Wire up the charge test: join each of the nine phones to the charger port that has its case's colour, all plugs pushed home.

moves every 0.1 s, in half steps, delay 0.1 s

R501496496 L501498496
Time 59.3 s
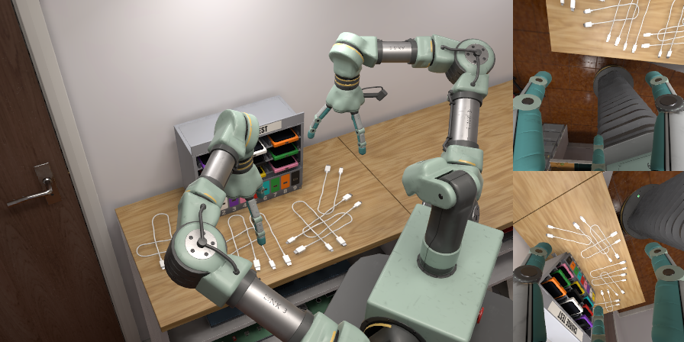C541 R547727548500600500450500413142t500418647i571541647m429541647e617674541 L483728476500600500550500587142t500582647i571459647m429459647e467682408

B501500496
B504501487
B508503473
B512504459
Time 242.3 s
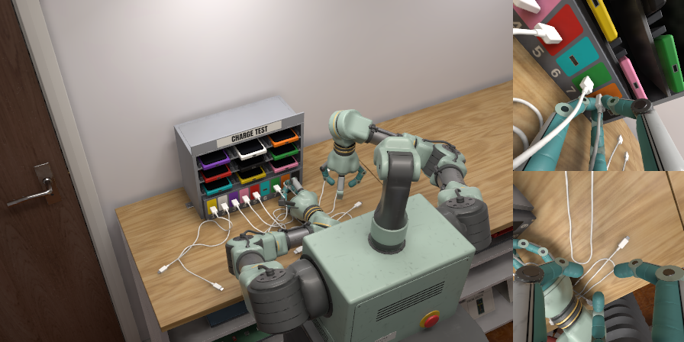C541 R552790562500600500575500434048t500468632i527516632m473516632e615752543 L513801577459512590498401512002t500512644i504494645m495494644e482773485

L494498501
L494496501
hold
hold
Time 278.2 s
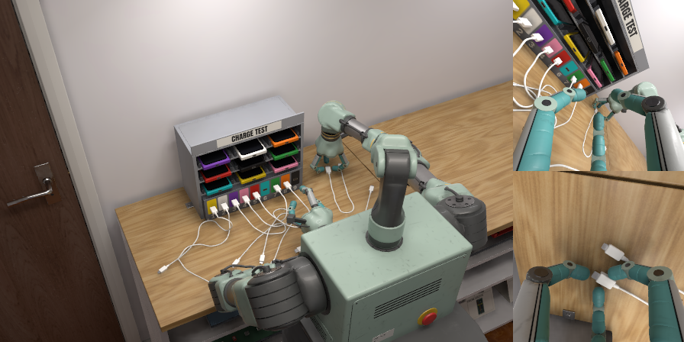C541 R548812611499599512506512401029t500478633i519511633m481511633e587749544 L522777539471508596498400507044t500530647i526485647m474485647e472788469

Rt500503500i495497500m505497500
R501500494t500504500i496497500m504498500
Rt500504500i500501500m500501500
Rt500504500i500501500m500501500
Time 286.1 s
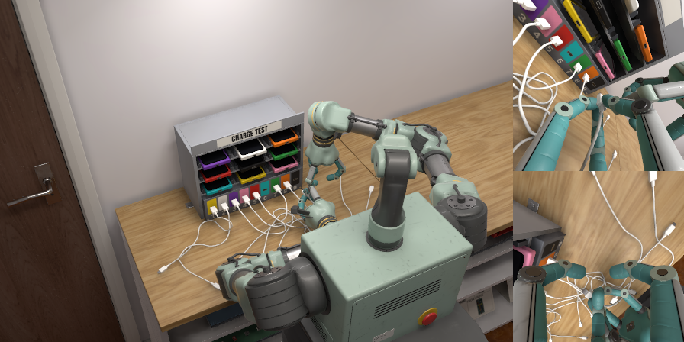C541 R538783566498600504546505411042t500471632i525514632m474514632e604740547 L526788554471518594497402518002t500513645i504495644m495495644e477784475

R574526531497400495500 L508554572512480500500
R571528528497398495500e531554480 L500556585512480500500
R565526527497404495500e529544482 L492548584508486501500
R551520522499422496500e524528487 L486532567504492501500
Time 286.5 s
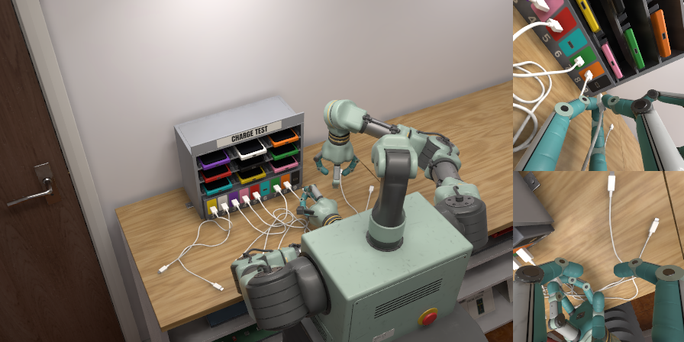C541 R550788571499600501584502446048t500468632i528516632m472516632e612747545 L527796565461513591495401512002t500513645i504495644m495495644e486784478

R536512513498442498500e517514492 L483520546
R521506505500466498500
R510500501500482500500
L496498501
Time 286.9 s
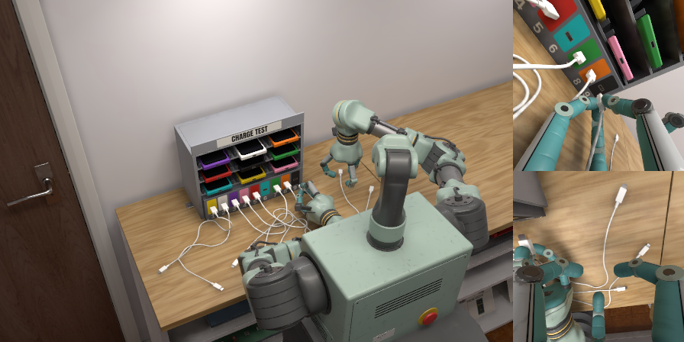C541 R556790574500600500597500475048t500468632i528516632m472516632e615751543 L525800573459512590495401511002t500513645i504495644m495495644e490781482

R500498498500498500500
hold
hold
L495498507495496503500
L492498517491494507500
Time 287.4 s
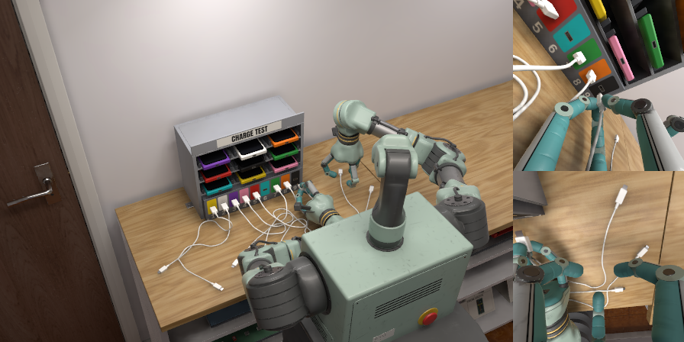C541 R556791574500600500597500476048t500468632i528516632m472516632e616751543 L524800573459512590495401511002t500513645i504495644m495495644e490780482

L489496523491494509500
L489496523
L489496519
L490496515
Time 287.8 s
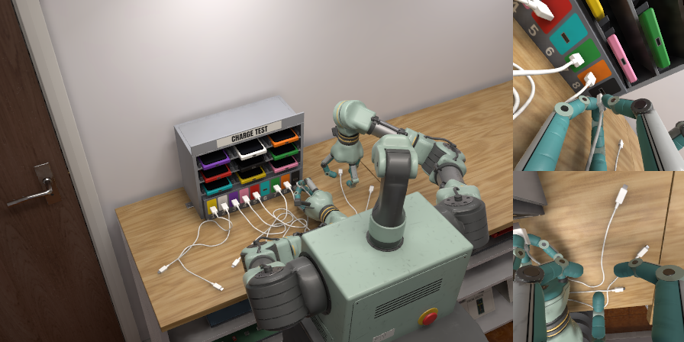C541 R556791574500600500597500476048t500468632i528516632m472516632e616751543 L523801576456514589498401515002t500513645i504495644m495495644e492778484

L488496514
L487496518
L485498522
L480498525e502476516
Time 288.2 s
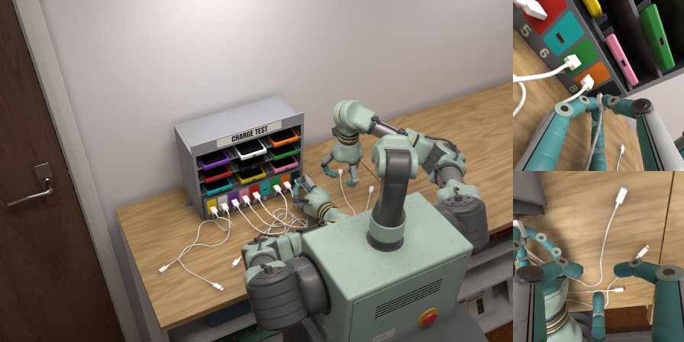C541 R556791574500600500597500476048t500468632i528516632m472516632e616751543 L522800578456514589499401515002t500513644i504495644m495495644e493777485

L477498531e501474518
L475498535
L475498535
L478498527502500500500i465524459
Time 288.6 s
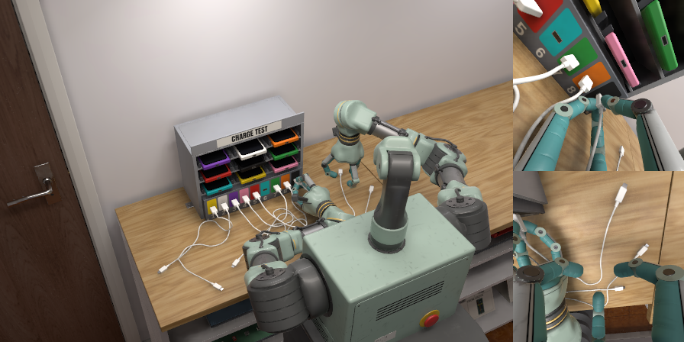C541 R556790573500600500597500476048t500468632i528516632m472516632e615751543 L521800580456514589499401515002t500512643i504494644m495494644e493775486

L485498520504500501500t500470478
L488498512508498503500
L493500505509498505500
L496500501511498506500
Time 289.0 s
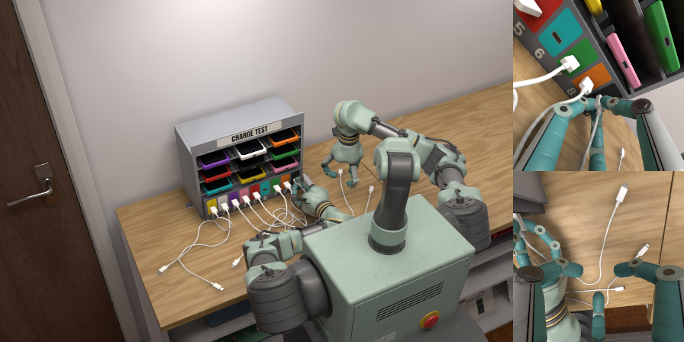C541 R556790574500600500597500476048t500468632i528516632m472516632e615751543 L521801580456513589499401514002t500511643i504493644m495494644e493775486

L496500501
hold
hold
hold
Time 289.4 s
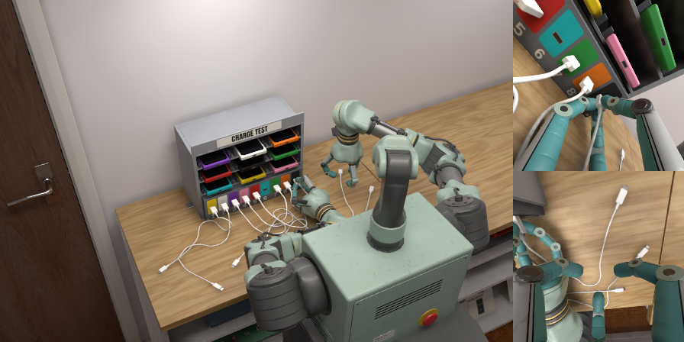C541 R556791574500600500597500476048t500468632i528516632m472516632e615751543 L521801580456508589501400509002t500512643i504494644m495494644e494776486

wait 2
L496498501t500475483i470521467m531521467
L496498497t500502499i495506493m506506493
L502494484t500536505i534484504m467484504
L510486469498500500500t500544504i547476503m453475503
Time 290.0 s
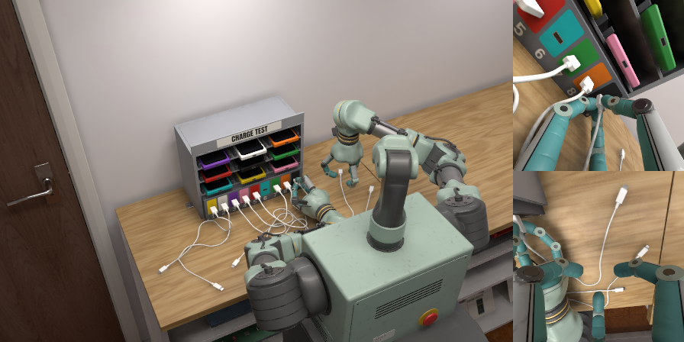C541 R556791574500600500597500476048t500468632i528516632m472516632e616751543 L521801580456508589501400509005t500515644i505494644m494495644e494777485

L524476447493500495500t500549501i556471500m452474502
L533472428484500488500t500525498i545476493m471484499
L539464415471498480500t500510498i532483490m488493498
L539456411462498472500e506530475
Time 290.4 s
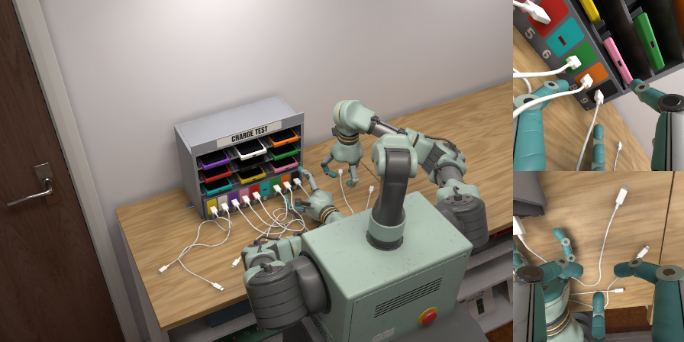C541 R556791574500600500597500476048t500468632i528516632m472516632e616751543 L524799574456512589499401513108t500563647i556468646m449471647e492779483

L529444411458498472500t500499500i509495495
R499496496 L510432417463498475500i501499500
R490498484500496500500 L483418421474500482500i496502502
R478500469500490500500 L454410425487504490500i492505504
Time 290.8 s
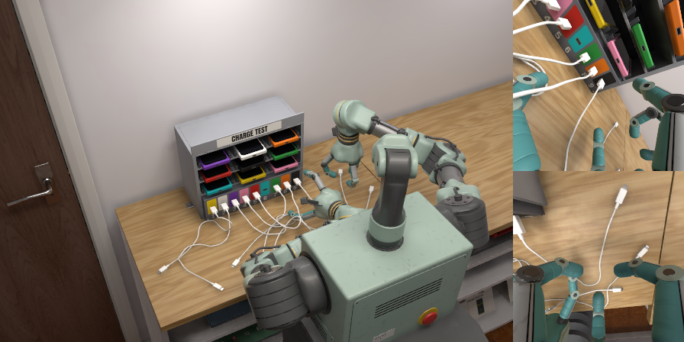C541 R556791574500600500597500476048t500468632i528516632m472516632e616751543 L529791559459539583483408535124t500563646i572459640m446468647e493786477

R458506441500480500500 L428420423501514496500i486508505
R441510417500470500500 L409438418510524499500i486508505
R426514396500462500500 L395464412518536499500i487507504
R416514383500458500500 L388480407522544499500i490505503e265458422
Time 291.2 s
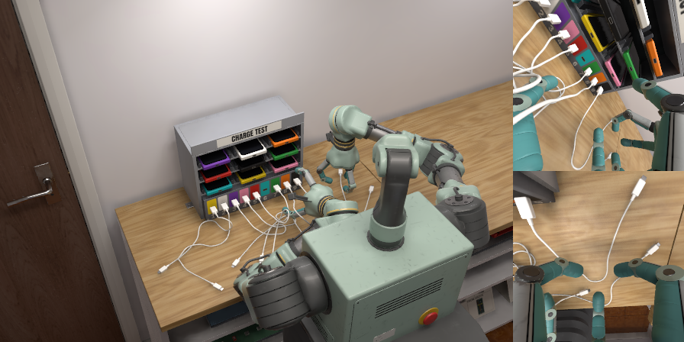C541 R551792567500600500599500485048t500468632i528516632m472516632e614752543 L521780549466541584483409538114t500563646i560466645m445468647e485789472

R413516376500454500500 L382492406524546501500i494504502
R411516374500454500500 L380496404528546502500
R413516374500454500500e414528492 L376500403532544503500i500501500
R415516375500454500500e407530487 L375498399536544505500i502500500
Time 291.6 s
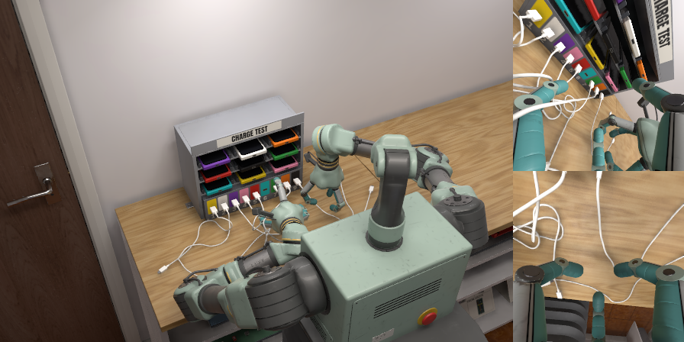C541 R538795549500600500600500509048t500468632i528516632m472516632e605755543 L503778536487529595491405528106t500563646i549471648m445468647e448781458

R418516381500456500500e407522487 L383498398536540505500i503499499
R423514390500460500500e411508489 L393500400533538507500i504499499
R438512410500468500500 L420504410527532506500i504498499
R455508433500476500500 L446504424521524505500
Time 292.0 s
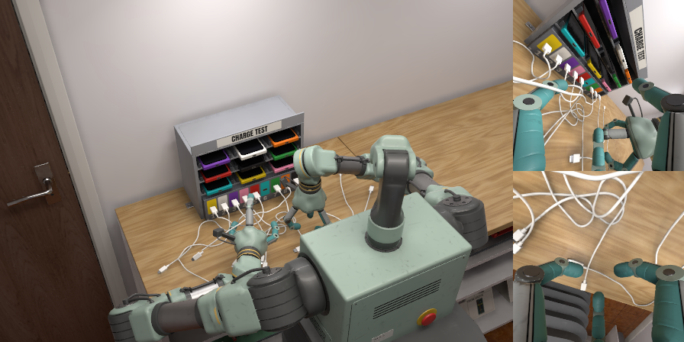C541 R524798530500600500595500532048t500468632i528516632m472516632e591758541 L485777521507510599497401510108t500563646i551470647m445468647e420763428

R474504458500484502500 L475502448514516504500
L492500473
hold
hold
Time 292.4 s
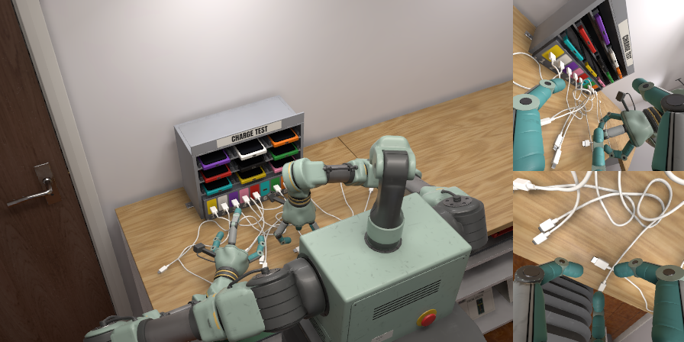C541 R518799522500600501590500543048t500468632i528516632m472516632e583758540 L478778511518501598499400501110t500563646i554469647m445468647e416756411

hold
hold
hold
hold
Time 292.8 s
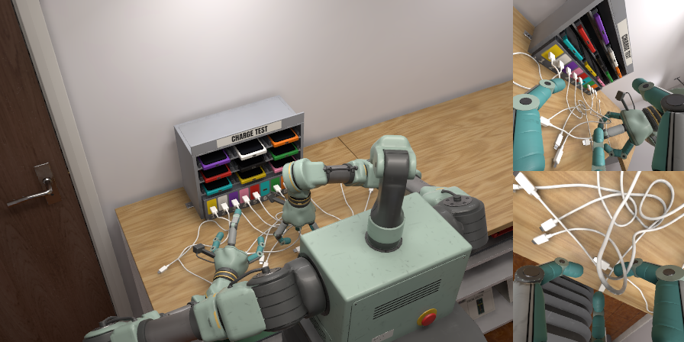C541 R518799522500600501590500543048t500468632i528516632m472516632e583758540 L478778511518500598499400501110t500563646i554469647m445468647e416755411

R504498501 L506498499
R506498501
hold
hold
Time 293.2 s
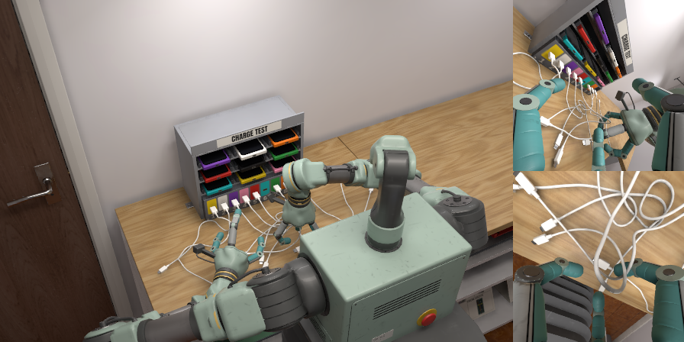C541 R518799522500600501590500543048t500468632i528516632m472516632e583759540 L478778511518500598499400501110t500563646i554469647m445468647e416756411

hold
hold
hold
hold
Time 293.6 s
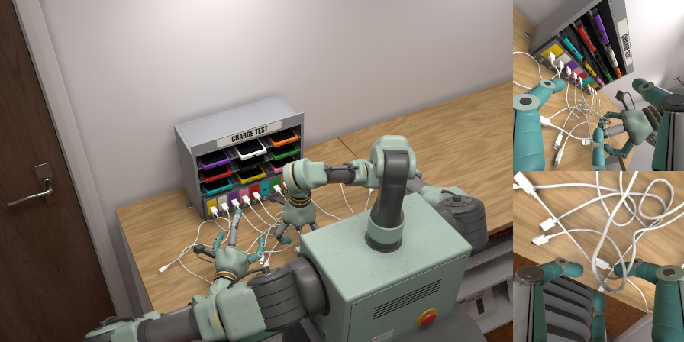C541 R518799522500600501590500543048t500468632i528516632m472516632e583759540 L478778511518500598499400501110t500563646i554469647m445468647e416756411

hold
hold
hold
hold
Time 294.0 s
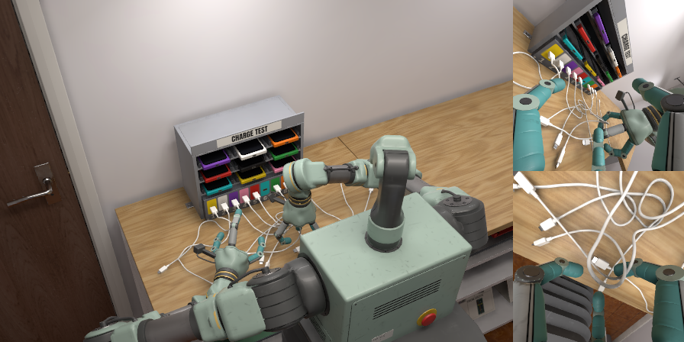C541 R518799522500600501590500543048t500468632i528516632m472516632e583759540 L478778511518500598499400501110t500563646i554469647m445468647e416756411

hold
hold
hold
R502500498t500499502i503502505m497502505
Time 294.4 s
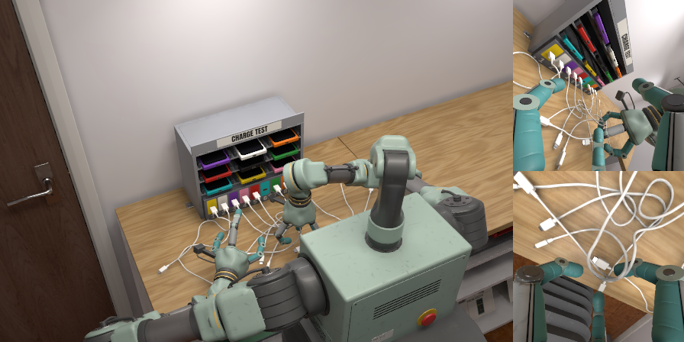C541 R518799522500600501590500543048t500468632i528516632m472516632e583759540 L478778511518500598499400500110t500563646i554469647m445468647e416756411

R502502498t500495508i510506514m490506514
R502504498t500480514i516510513m484509513
R502506498t500475512i520512509m479512509
R502506498t500479506
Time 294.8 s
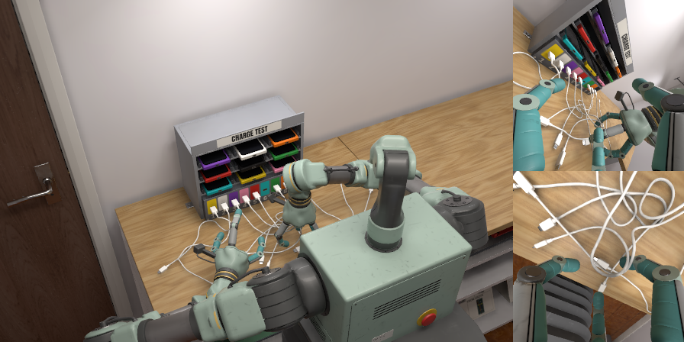C541 R518800522500600501590500543075t500457644i540523645m460523645e583759540 L478778511518500598499400500110t500563646i554469647m445468647e416756411

R502506498
R502506498
hold
R502502498t500499500
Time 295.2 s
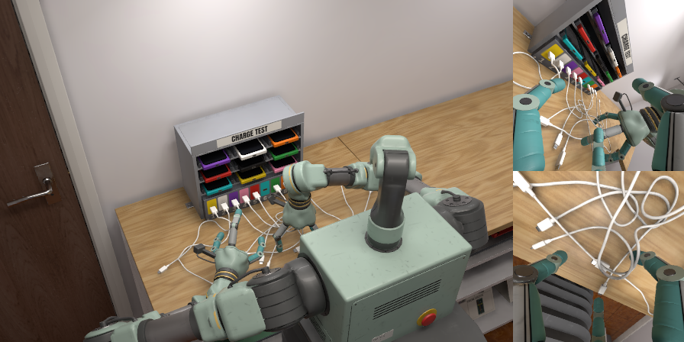C541 R518801522500600500590500543103t500441647i551530647m448530647e584760539 L478778511518500598499400500110t500563646i554469647m445468647e416756411

R502500500500500500500
hold
hold
R502496498
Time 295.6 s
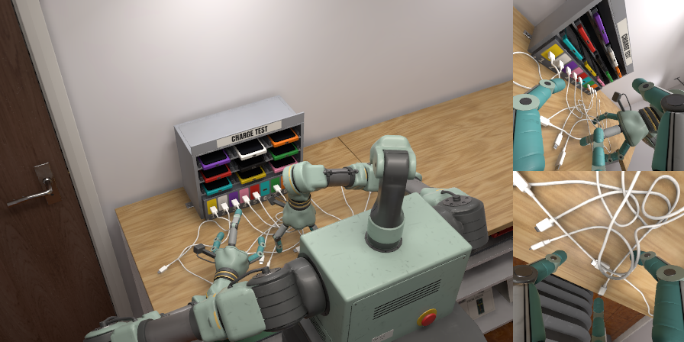C541 R518802522500600500590500543104t500440647i551530647m448530647e584761539 L478778511518500598499400500110t500563646i554469647m445468647e416756411

R502492498
R504486499
R504478499
R504464499
R502448498
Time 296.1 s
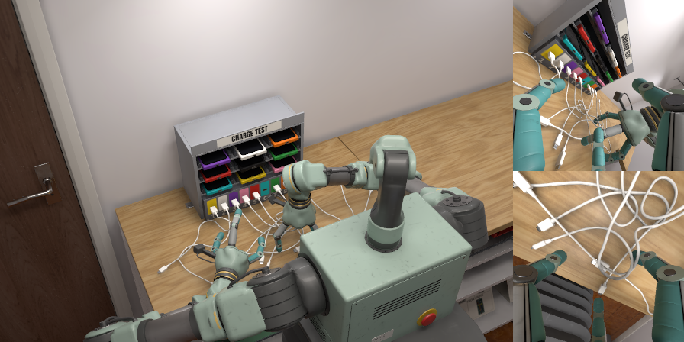C541 R518800522500600501590500543104t500440647i551530647m448530647e583758540 L478778511518500598499400500110t500563646i554469647m445468647e416756411

R502430498
R502418498e488428525
R502412498e489424523
R502416498
